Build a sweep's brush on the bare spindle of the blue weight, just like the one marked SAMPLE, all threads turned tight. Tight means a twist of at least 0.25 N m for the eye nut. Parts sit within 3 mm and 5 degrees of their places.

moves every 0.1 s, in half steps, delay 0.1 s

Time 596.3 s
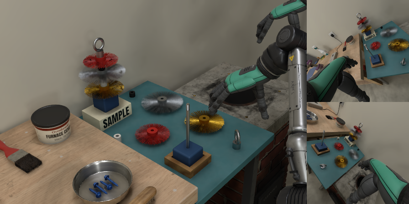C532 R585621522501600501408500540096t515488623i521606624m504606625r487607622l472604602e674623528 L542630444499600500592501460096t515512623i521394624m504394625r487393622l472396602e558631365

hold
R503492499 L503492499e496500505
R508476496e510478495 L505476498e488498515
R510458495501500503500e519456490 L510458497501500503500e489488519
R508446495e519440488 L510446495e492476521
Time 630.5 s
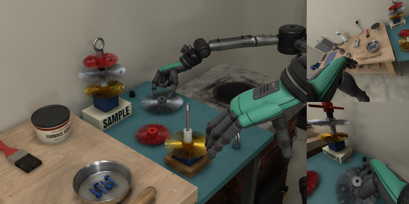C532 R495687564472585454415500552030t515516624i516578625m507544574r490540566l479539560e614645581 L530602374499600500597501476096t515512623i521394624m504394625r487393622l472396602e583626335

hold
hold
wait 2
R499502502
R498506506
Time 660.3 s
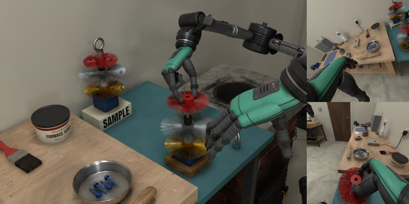C532 R511639479527585454415500448018t516523624i515567625m506545563r490543556l478542551e580634560 L530602374499600500597500476096t515512623i521394624m504394625r487393622l472396602e583626334

hold
R500514500
R500530500e506508507
R500538500
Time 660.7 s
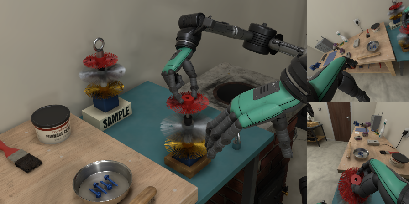C532 R511640479527585454415499448018t516523624i515567625m506545563r490543556l478542551e580634560 L530602374499600500597501476096t515512623i521394624m504394625r487393622l472396602e583625334

R502536501
R500532500
R500522500t500507499i501494499
Rt500502500i500498500
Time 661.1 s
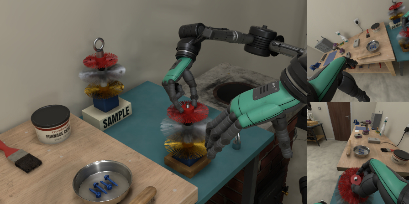C532 R511648479528585454415500448018t516523624i515567625m506545563r490543556l478542551e581637562 L530603374499600500597500476096t515512623i521394624m504394625r487393622l472396602e583625334

R500502500t500499500i500501500
Rt500499500i500501500
Rt500498500i500502500
Rt500498500i500503500
Rt499494500i500508500m500500502r500499501l500499501
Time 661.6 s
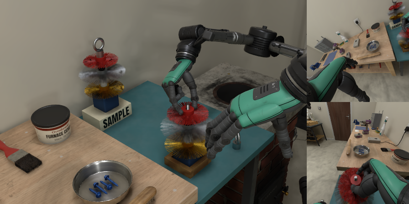C532 R511649479527585454415500448021t516521624i515569626m506545563r490543556l478542551e581638562 L530602374499600500597501476096t515512623i521394624m504394625r487393622l472396602e583625334

Rt499492500i500511500m500499505r500499504l500500503
Rt499492500i500510500m500500506l500499503
Rt499493500i500507499m500500506r500499507l501498506
Rt499496500m500499505r500499505
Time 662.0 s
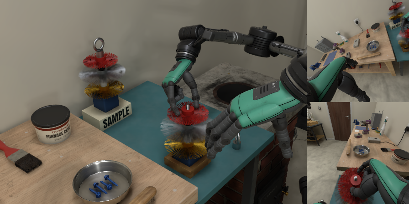C532 R511649479527585454415500448032t516514624i515579626m506544568r490542559l478541554e581638562 L530602374499600500597501476096t515512623i521394624m504394625r487393622l472396602e583625334

Rt499501500i499500500m500499505r500499505l501499505
Rt500507500i500496501m500499502l500500502
Rt500514499i501489500m500500499r500500499l500500499
Rt501519497i502483498m500500497r500500497
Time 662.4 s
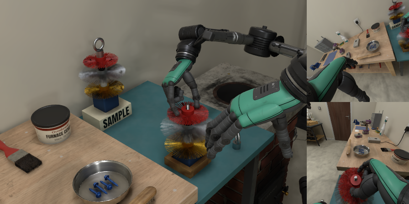C532 R511649479527585454415500448031t516515624i515579626m506543574r490540566l479539559e581638562 L530602374499600500597501476096t515512623i521394624m504394625r487393622l472396602e583625334

R499498502t500516497i501485497r500500498l501500498
R496488518t500506499i500495499
R489478536t499497501i499505501m500500502r500500502l500500501
R485476569t499491501i499510501m500500503l500500502
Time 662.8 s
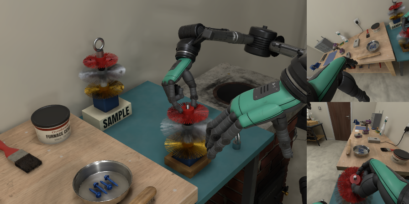C532 R511648481527585454415500448016t516525623i516569624m506543571r490540563l479539557e581638562 L530603374499600500597501476096t515512623i521394624m504394625r487393622l472396602e583625334

R491484595498502499500t499495501i499504501r500500502
R512506611496510499500e557508549
R538528612492516497500l500500501e585518563
R563548602491522497500
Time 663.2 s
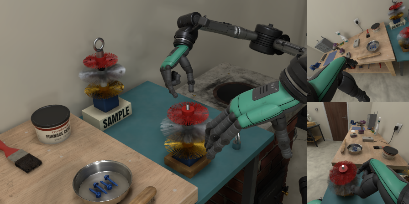C532 R511647501525584452412499452024t515520624i515574625m507543574r490540566l479539559e587638568 L530603374500600500597500476096t515512623i521394624m504394625r487393622l472396602e583625334

R578560584489526496500
R589576554489526494500
R593584526489524494500
R592590498491522495500
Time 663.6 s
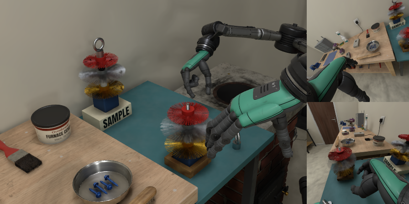C532 R527660515518579442405498469023t515520624i515573625m507543574r490540566l479539560e613644581 L530602374499600500597500476096t515512623i521394624m504394625r487393622l472396602e583625334

R590590482492520497500
R578586473492518497500
R566576471492516497500
R550568469495510496500
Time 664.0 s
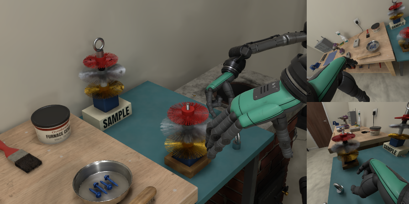C532 R542676512511576436402499481023t515520624i515573625m507543574r490540566l479539560e637642583 L530602374499600500597500476096t515512623i521394624m504394625r487393622l472396602e583625334

R534558470
R519548471
R512540474
R506526483500500500500
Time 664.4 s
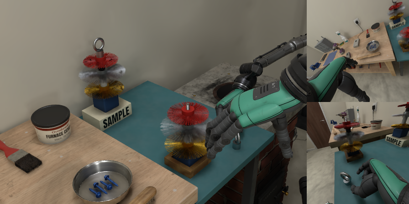C532 R550690505510574434401500486023t515520624i515573625m507543574r490540566l479539560e642642583 L530602374499600500597500476096t515512623i521394624m504394625r487393622l472396602e583625334

R503512492
hold
hold
hold
R503506491
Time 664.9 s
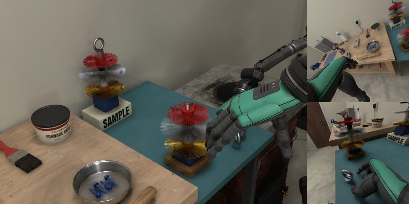C532 R551692503509574434401500486023t515520624i515573625m507543574r490540566l479539560e641643583 L530602374499600500597501476096t515512623i521394624m504394625r487393622l472396602e583625334

R508514479
R508514471
R507508469
R505504476
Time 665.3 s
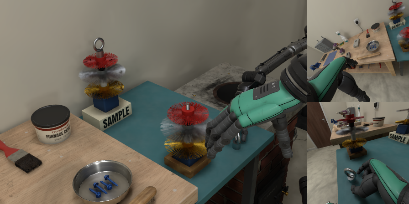C532 R552694500510574434401500486023t515520624i515573625m507543574r490540566l479539560e640644583 L530602374499600500597501476096t515512623i521394624m504394625r487393622l472396602e583625334

R503500486
hold
R500500500
hold
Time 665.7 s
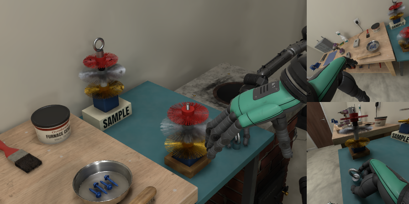C532 R553695496510574434401500486023t515520624i515573625m507543574r490540566l479539560e638645583 L530602374499600500597501476096t515512623i521394624m504394625r487393622l472396602e583625334

Rt500505500i500495500
hold
Ri500495500
Rt500504500i500495500
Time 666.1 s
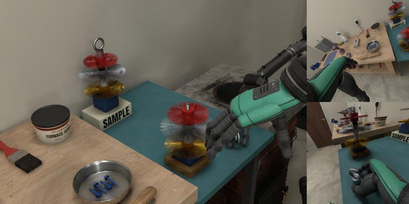C532 R553695497509574434401500486017t515524624i515569625m507543574r490540566l479539560e638645583 L530602374499600500597501476096t515512623i521394624m504394625r487393622l472396602e583625334

Rt500504500i500495500
Rt500504500i500494500
Rt500505500i501494500
Rt500504499i500496499
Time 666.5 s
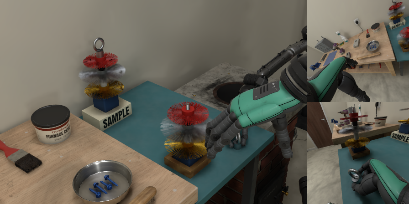C532 R553695497509574434401500486012t515527625i515565626m507543574r490540566l479539560e638645583 L530602374499600500597501476096t515512623i521394624m504394625r487393622l472396602e583625334

Rt501510497i502490497m500500498r500500498l500500498
Rt501517495i502484494m500500497r500500497l501500497
Rt501517495i502484494m500500497
Rt501518494i502483494m500500497r500500497l501501497
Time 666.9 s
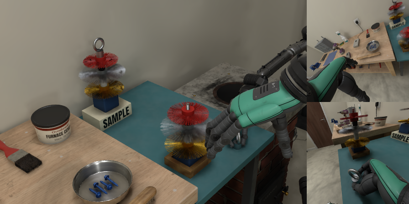C532 R553695497509574434401500486010t515528624i515563625m507543572r490540564l479539558e638645583 L530602374499600500597500476096t515512623i521394624m504394625r487393622l472396602e583625334

Rm500500497r500500497
Rm500500497l500500498
Ri503484495m500500497r500500497l500500498
R500486500
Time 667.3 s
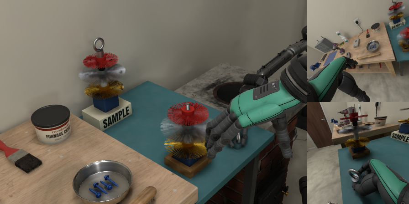C532 R553695497509574434401500486009t515529624i515563625m507544568r491540560l479540555e638645583 L530602374499600500597501476096t515512623i521394624m504394625r487393622l472396602e583625334

R496464499m500500497r499501497l500501498
R489436496500496500500
R476408489500492500500t501517495i502483494m500500497l500501498
R465390485500486500500e448496502
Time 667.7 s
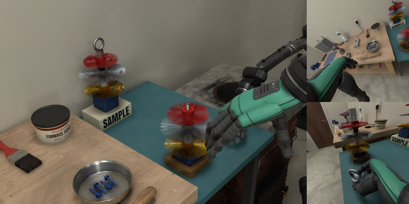C532 R552688496510574434401500485009t515529624i516563625m507544565r490541558l479541553e638644583 L530602374499600500597501476096t515512623i521394624m504394625r487393622l472396602e583625334

R455382483500482500500t502517495m500501498r500501499l500501499
R452382480500480500500
R452382480500482500500
R450384479500482500500r500502499
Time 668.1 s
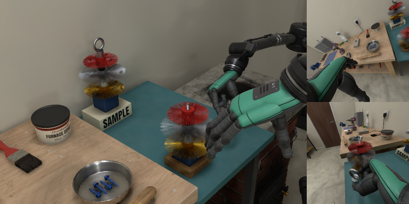C532 R542662492519574436404500472010t515529624i515563625m507545563r490542556l478542551e624644583 L530602374499600500597501476096t515512623i521394624m504394625r487393622l472396602e583625334

R444388477500480500500
R432402471500480500500e387476459
R414424462499486502500e388472446
R408454460500492500500e402478443
